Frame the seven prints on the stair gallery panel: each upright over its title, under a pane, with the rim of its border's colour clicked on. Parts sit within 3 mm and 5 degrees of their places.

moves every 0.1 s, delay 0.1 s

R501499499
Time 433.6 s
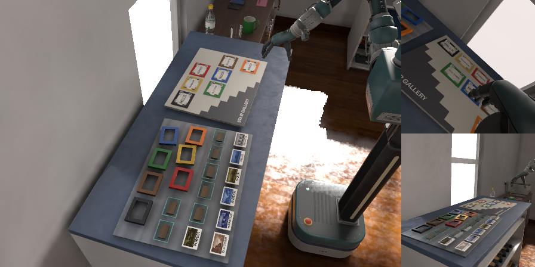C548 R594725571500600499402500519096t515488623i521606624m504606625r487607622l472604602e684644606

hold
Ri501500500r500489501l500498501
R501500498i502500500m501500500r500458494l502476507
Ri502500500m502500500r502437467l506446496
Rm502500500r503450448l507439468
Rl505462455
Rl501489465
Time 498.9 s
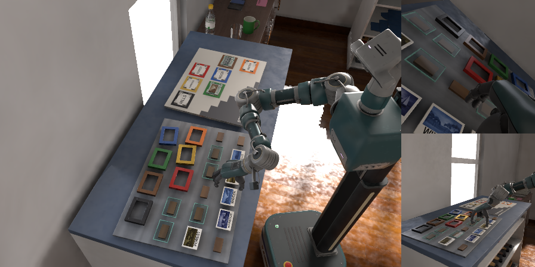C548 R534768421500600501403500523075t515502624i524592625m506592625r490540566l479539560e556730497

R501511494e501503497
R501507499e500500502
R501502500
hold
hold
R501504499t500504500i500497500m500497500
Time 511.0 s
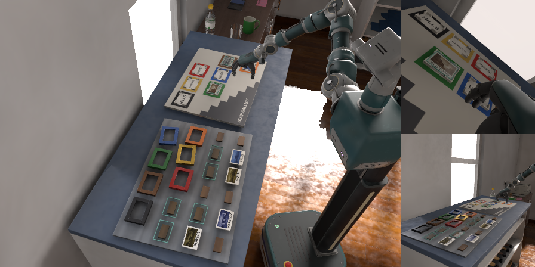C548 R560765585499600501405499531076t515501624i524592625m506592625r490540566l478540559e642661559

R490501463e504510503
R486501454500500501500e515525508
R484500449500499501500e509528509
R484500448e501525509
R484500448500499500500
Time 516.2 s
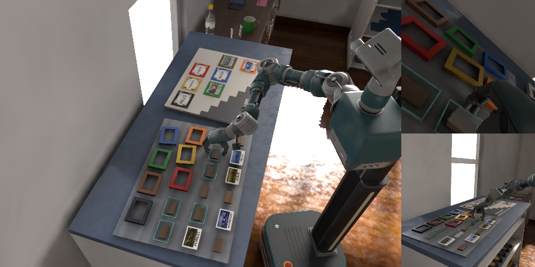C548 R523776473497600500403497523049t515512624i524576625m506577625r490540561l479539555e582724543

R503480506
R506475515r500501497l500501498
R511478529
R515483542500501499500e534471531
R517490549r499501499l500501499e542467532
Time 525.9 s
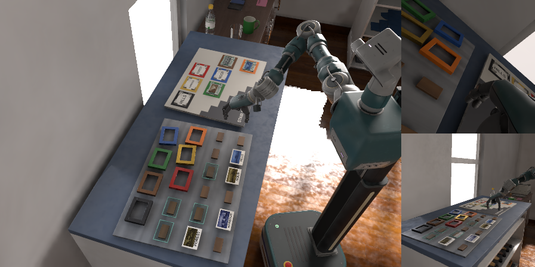C548 R546765505500600500404500528076t515501624i524593626m506592625r490541566l479539560e617697565

R495500445
R495499445500499500500e447534477
R496499445500499500500e446530470
R496500445e447526465
R497500445500499500500e450524459
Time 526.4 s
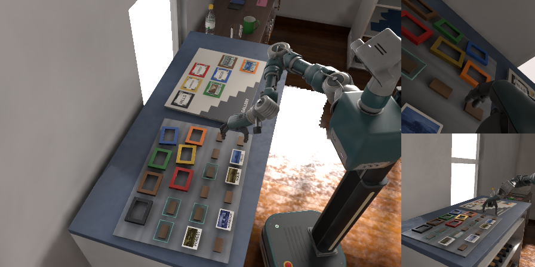C548 R543765476500600500403500526076t515501624i524593626m506592625r490541566l479539560e587715551

R497500445500498500500e455522455
R498501445e460521452
R498502447500499500500e466520450
R498506454e475516457
R499510465500499500500e484512467
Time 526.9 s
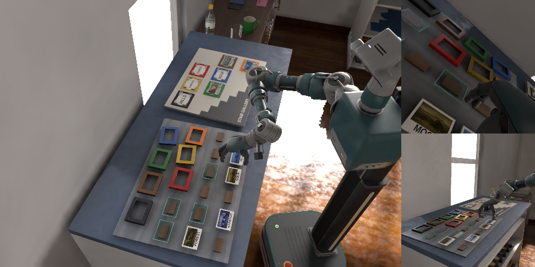C548 R540766448500600500403500524076t515501624i524593626m506592625r490541566l479539560e566726525

R500512480
R501512492
R501507499
R501502500
R501500499
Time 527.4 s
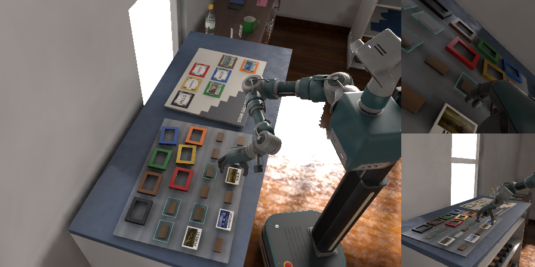C548 R540771443500600500403500523076t515501624i524593626m506592625r490541566l479539560e565729520

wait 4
R502500500
hold
hold
hold
R501504500t500504500i500497500m500496500
R501508500t500505500i500496500m500495500
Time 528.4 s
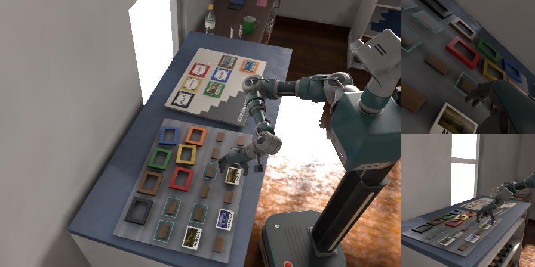C548 R540771443500600500403500523076t515502624i524592626m506592625r490541566l479539560e565730520

R501511500t500505500i500496500m500495500
R501511499t500505500i500496500m500495500
R501508499t500505500i500496500m500495500
R500505499t500504500i500496500m500495500
Rt500504500i500496500m500495500
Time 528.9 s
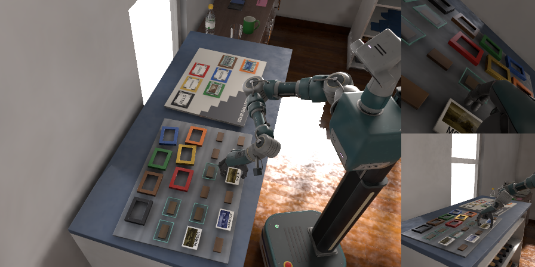C548 R540776443500600500403500523060t515509624i524586626m506584625r490541566l479539560e566732521

Rt500504500i500496500m500495500
R502500499t500504500i500496500m500495500
Rt500504500i500495500m500495500
Rt500499500i500495500m501500500
Ri500495500m500501500
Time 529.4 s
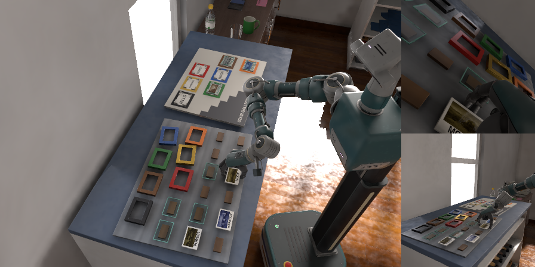C548 R540777443500600500403500523051t515512624i524579626m506579626r490541566l479539560e566732521

Rt500503500i500499500m500498500
Rt501511499i500498499m500494499r500500498l500501498
Rt501517498i499495499m500492498r500500497l501500497
Ri499494499l501500497
R501499499t501516498i499492499m500491498r500500497l501501497
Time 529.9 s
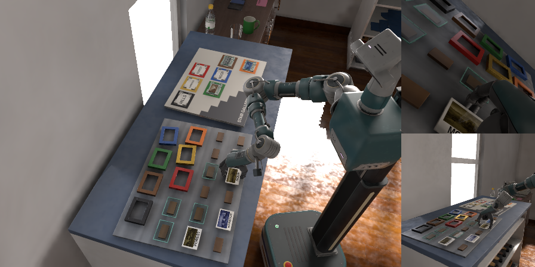C548 R540777443500600500403500523049t515514624i523578625m506578625r490541563l479539557e566732521

R501494499r500500497l501500498
R501488501l500500498
R500481507r500500497l500500498
R500476516e502483516
R500478531500501500500t500516498r499501497l500501498e511479531
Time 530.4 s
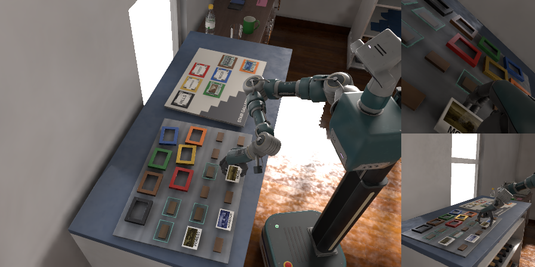C548 R540771446500600500403500523049t515514624i523578625m507578625r491540559l479540554e566728524

R499484544501501499500e522478544
R499491552e533478550
R499495554500501499500r500501499l500501499e540477548
R499498554e545475546
R499499553500501499500e547473541
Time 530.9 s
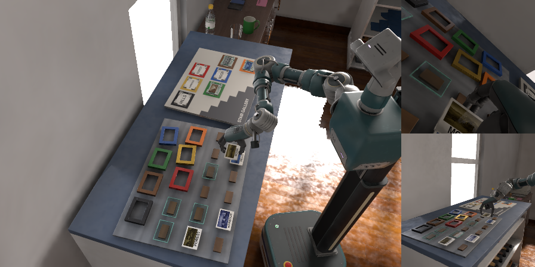C548 R539765471501600500403501525049t515514624i523578625m507578625r490542557l478541552e584716549

R499499554501501499500r500501499
R499499554501501499500
R498500554
R498500554500501500500
R499499554500501499500
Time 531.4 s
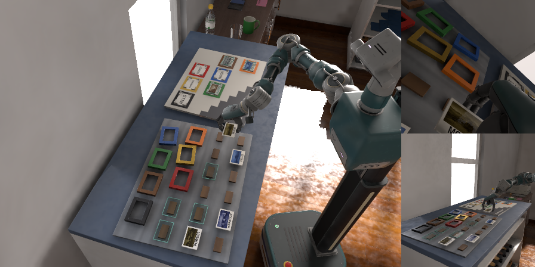C548 R538765501503600501403503526049t515514624i523578625m507578625r490542556l478541551e610701563

R499499554500501499500
R498499554
R499499554501502500500
R499499554
R499499553500501499500
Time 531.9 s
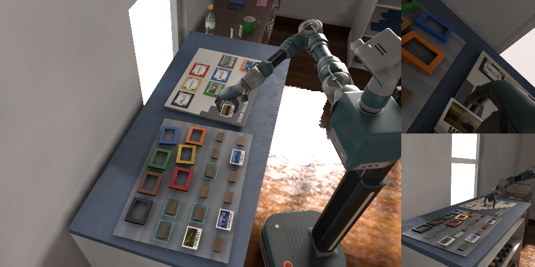C548 R537765531505600501404504528049t515514624i523578625m507578625r490542556l478541551e627689566

R499499554500501499500
R499499554e512494499
R498499553501501499500e509497500
R499499553e505499500
R499499553
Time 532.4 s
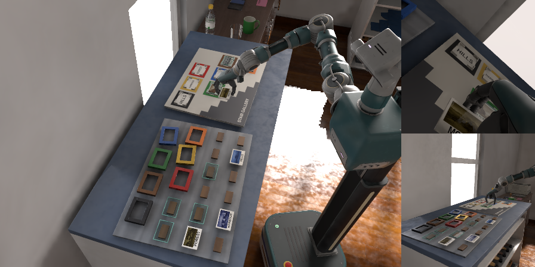C548 R536765561507600501405506530049t515514624i523578625m507578625r490542556l478541551e634685566

R499500553500501500500
R499499553500501499500
R498499553501501499500
R498501552
R499505549501501500500
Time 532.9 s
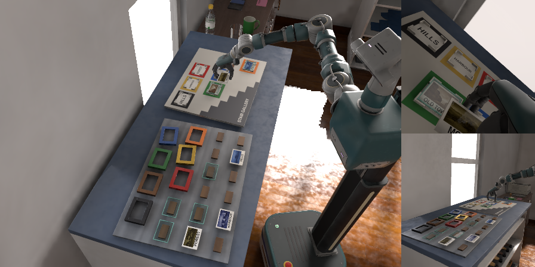C548 R535765591508600501405507531049t515514624i523578625m507578625r490542556l478541551e630688566

R499511540
R500515528
R501515514
R501512503
R501506499
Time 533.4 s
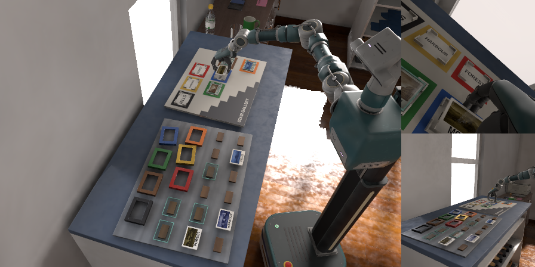C548 R535772607508600502406507532049t515514624i523578625m507578625r490542556l478541551e624692566

R501501498
hold
hold
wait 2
R501498498500500499500
Rt502516498i500493499m499491498
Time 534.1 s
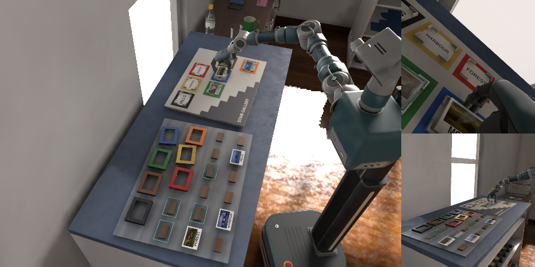C548 R535773607509600502406508532049t515514624i523578625m507578625r490542556l478541551e623693566

hold
R501499498
hold
hold
R501502499500499500500
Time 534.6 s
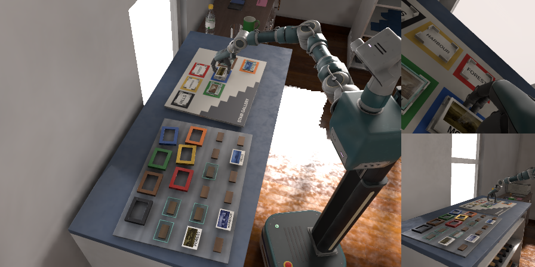C548 R535773607509600502406508532049t516513624i524578625m506577625r490542556l478541551e623693566

R501505499501498500500
R501505499
R501502498t500516498m500492498
R500500497
R500500496499500500500
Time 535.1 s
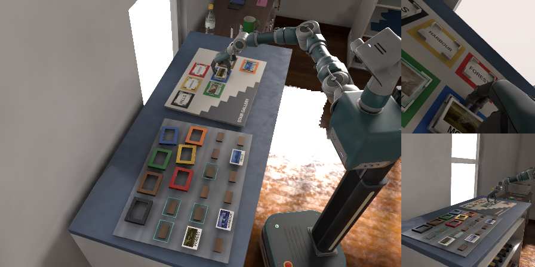C548 R535775607509600503405508531049t516513624i524578625m506577625r490542556l478541551e622693566

R500500497498500501500
R500500498497500501500
R499499499497500501500
R499499499498500502500
R500500499501500505500
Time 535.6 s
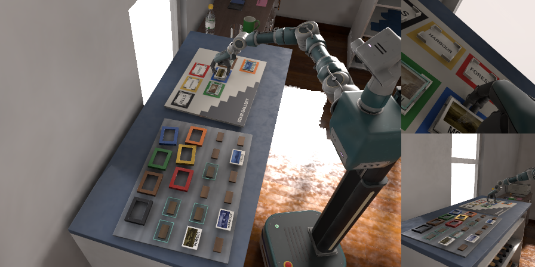C548 R534776607507600498405508530049t515513624i524578625m506577625r490542556l478541551e621694566

R502501499502500507500
R502501498502500505500
R501500499501500502500
R501499499
hold
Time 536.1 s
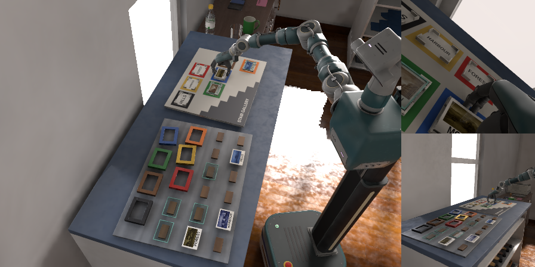C548 R534776607501600501405500530049t516513624i524577625m506577625r490542556l478541551e623693566

Rt499512499i500496500m500495499
Rt500504500i500499500m500498500
R501498498t500499500i500501500m500501500
Rt500499500i500501500m500501500
R501499498t500499500i500502500m500502500
Rt500498500i500502500m500502500
Rt500495500i500506500m500507500r500499501l500499501
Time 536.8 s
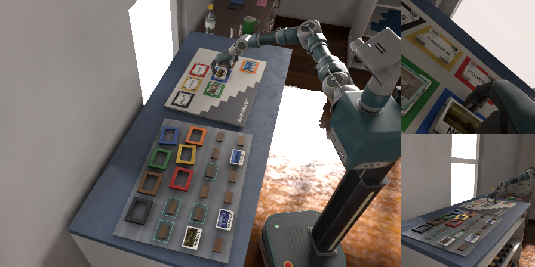C548 R534776607501600501405500530054t516510625i524579625m506579625r490542556l478541551e624693566

Rt500490500i500511500m500512500r500497503l500499504
Rt500492500i500511500m500511500r500498506l500499503
Rm500509500l501498503
Rt499499500r500500503l501498503
R500497498m500503500r500500502l501499503
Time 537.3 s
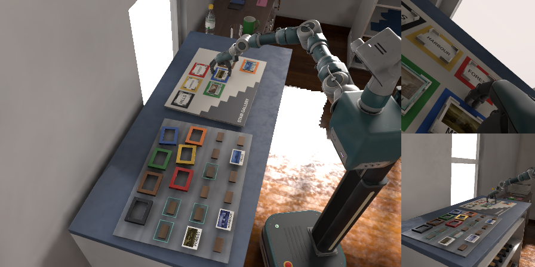C548 R534776607501600501405500530076t516501625i524592625m506592625r490540562l478539555e624693566

R501493498r500500502
R501488497m500499500r500500502l500500502
R500480490r500500502
R499475480r500500502
R498479464m500499500l500501501
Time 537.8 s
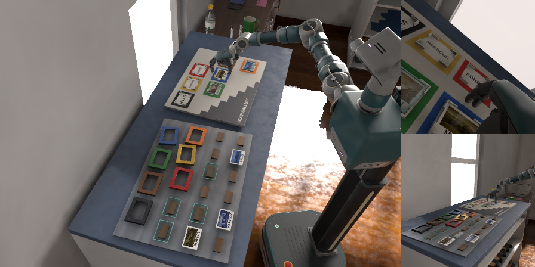C548 R533770604500600501405500530076t515501625i524592625m506593625r490540565l479538559e627689566

R497486451500499500500
R496492444
R495496443e504498500
R495499443500500500500e501502500
R495500442500499501500e496503500
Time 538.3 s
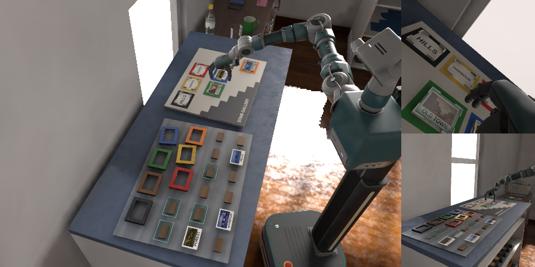C548 R531765578500600501404500529076t515501625i524592625m506593625r490540566l478539560e631686566

R496500442e495506501
R495499442
R495499442
R496501442500499500500
R495500443
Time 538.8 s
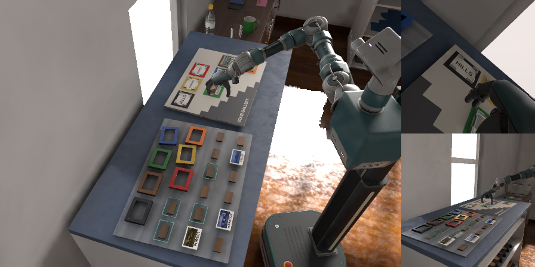C548 R528765547499600501404499528076t515501625i524592625m506593625r490540566l478539560e625690566

R495500443
R495499442500499501500
R496500442
R496500442
R495499442500499500500
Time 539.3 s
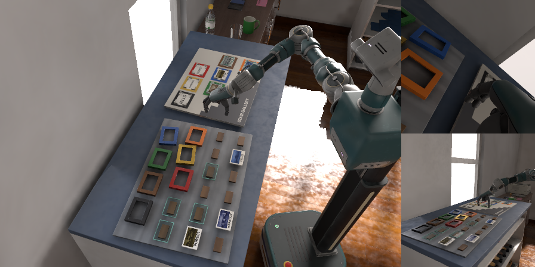C548 R525765516498600501404498527076t515501625i524592625m506593625r490540566l478539560e608702563

R496499442
R496500443500499500500
R496500443
R495499442500499501500e458521470
R495499442
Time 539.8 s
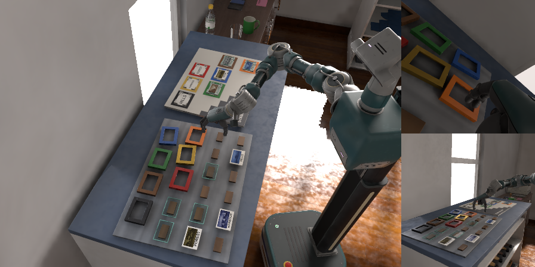C548 R521765485498600501403498525076t515501625i524592625m506593625r490540566l478539560e585716549

R496500442500499500500
R496501443500499500500
R496503446e469515458
R497508455e476510464
R499512466500499501500
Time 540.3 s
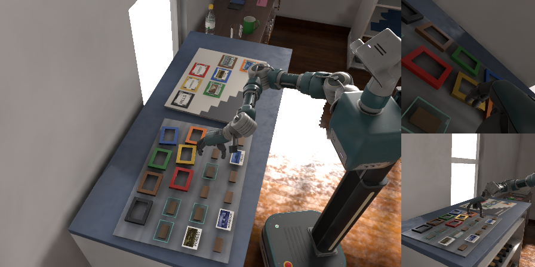C548 R518766455497600501403497524076t515501625i524592625m506593625r490540566l478539560e567724527

R500513482
R501512494
R501507500
hold
hold
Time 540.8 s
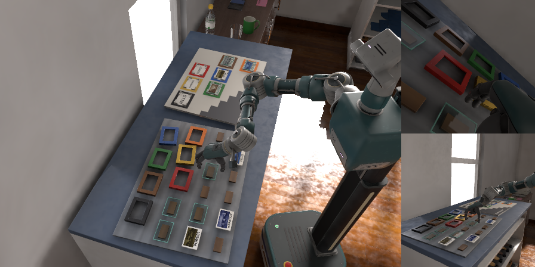C548 R518771449497600501403497523076t515501625i524592625m506593625r490540566l478539560e565727523

hold
hold
hold
R501500500
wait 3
R500504499t500504500i500494500m500495500
R500508499
R500510499i500494500m500495500
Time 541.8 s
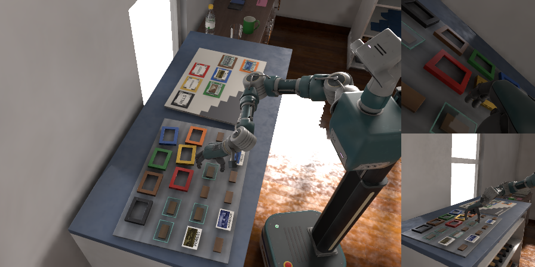C548 R517773449497600501403497523071t515503625i524589625m506590625r490540566l478539560e566728523

R501509500t500504500i500494500m500495500
R501508499i500495500m500495500
R501505499t500504500i500495500m500495500
R501502499t500504500i500495500m500495500
Rt500504500i500495500m500495500
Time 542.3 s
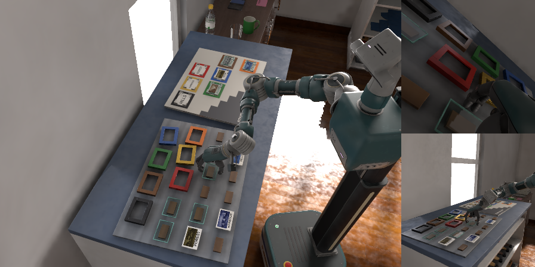C548 R517777449497600501403497523058t515508625i524581625m506582625r490540566l478539560e567730523

Rt500504500i500495500m500495500
Rt500504500i500495500m500495500
Rt500499500i500501500m500495500
Rt500503500i500499500m500499500
Rt501509499i499496499m500498499r500501498l501500499
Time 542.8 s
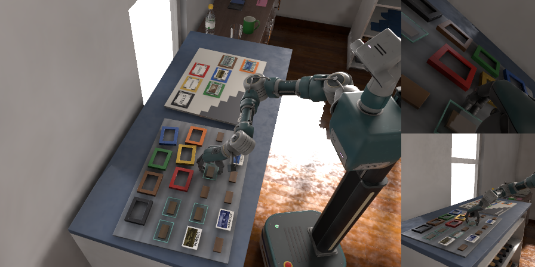C548 R517777449497600501403497523052t515509625i524577625m506576626r490540566l478539560e567730523

Rt501516498i499493499m500495498r500500497l501500497
Rt501516498i499493499m500493498r500500497
Rt500516498i499491499m500492498r500500497l500500497
R501499499r500500497
R501495499r500500497l500500498
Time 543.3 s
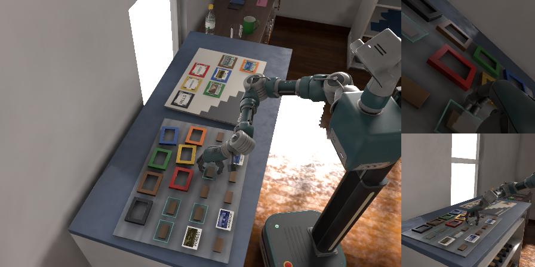C548 R517777449497600501403497523049t515512624i524576625m506577625r490540562l479540556e567730523

R501489500r500500497l501501498
R502481506
R503475515500500499500r500501497l500501498
R505477530e511482527
R506483543500501499500e520481536
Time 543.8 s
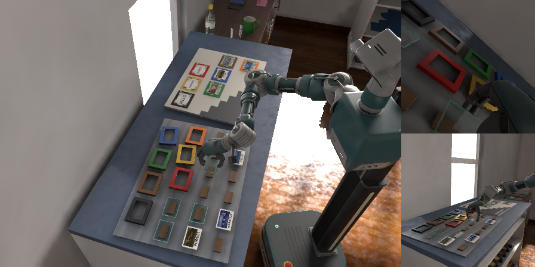C548 R518767456497600501403497523049t515512624i524576625m506577625r491541558l479541553e568724530

R506490550r499501499l500501498e528482540
R506495551500501499500e533483540
R507498552500501499500e537482538
R507500552501501499500t501515499r500502499e538480535
R506499552501501499500
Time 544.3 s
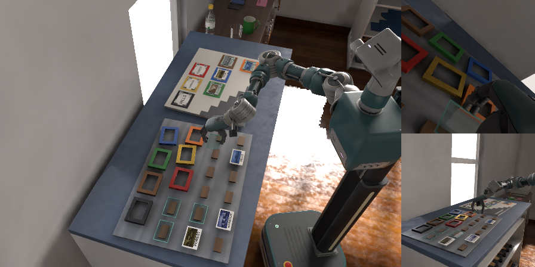C548 R521765485499600501403499525049t515512624i524576625m506576625r490542556l478542551e587714550

R506499552500501499500
R506499552500501499500
R506499553
R506499553501502500500
R507499552501502499500
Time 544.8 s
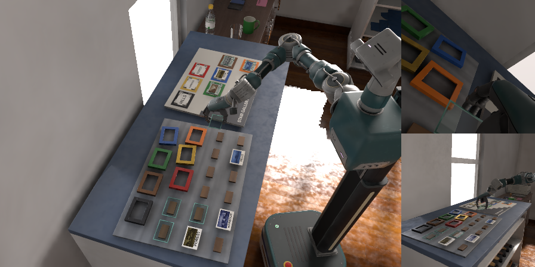C548 R524765514501600502404500528049t514512625i523576625m506576625r490543556l478542551e608702562

R507500551
R506499552500501500500
R506499553500501500500
R507499553500501499500
R507499552
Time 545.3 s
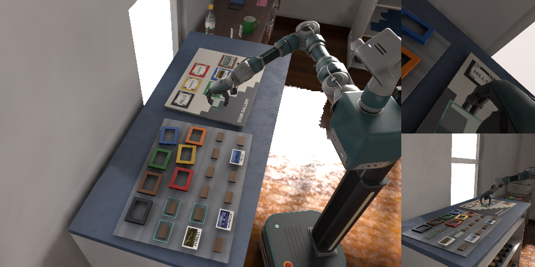C548 R527765542503600502404502529049t514512625i523576625m506576625r490543556l478542551e623691566

R506499552501501499500
R506499552501502499500
R507499552e509494500
R507499552e507497500
R507499552500501500500e504499500
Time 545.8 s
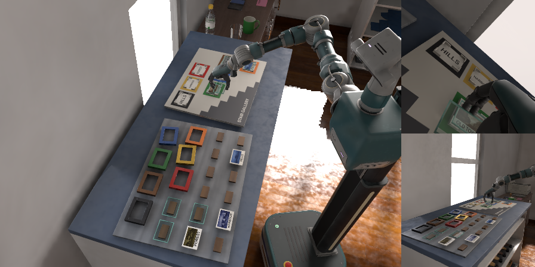C548 R531765571504600502405503531049t514512625i523576625m506576625r490543556l478542551e630687566

R506499551500501499500e500501500
R506500551501501499500e497504500
R506502550
R506506547501501499500
R505511538
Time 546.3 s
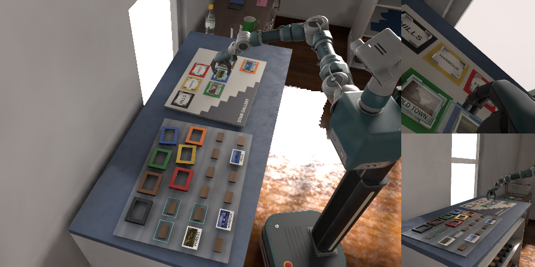C548 R534766600506600503406505533049t514512625i523576625m506576625r490543556l478542551e628689566

R504516526
R503515513t502516498i500492499
R501511503
R501506499
hold
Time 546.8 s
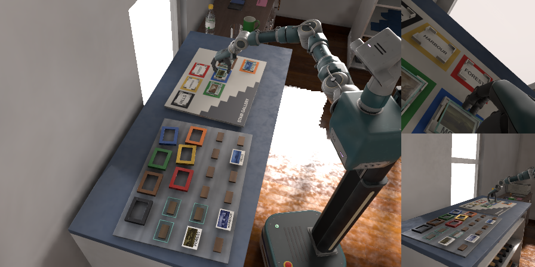C548 R534773607506600503406505533049t515512624i524576625m506576625r490543556l478542551e624692566

R501499498
hold
hold
hold
R501498498
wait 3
R500502498499501500500
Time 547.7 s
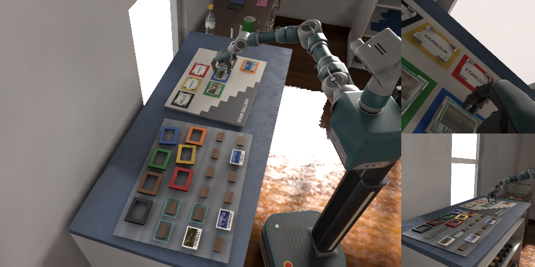C548 R534773607506600503406505533049t515512624i524576625m506576625r490543556l478542551e624692566

R500505498
R500505498499501500500
R501502498
R501500497
R501500496
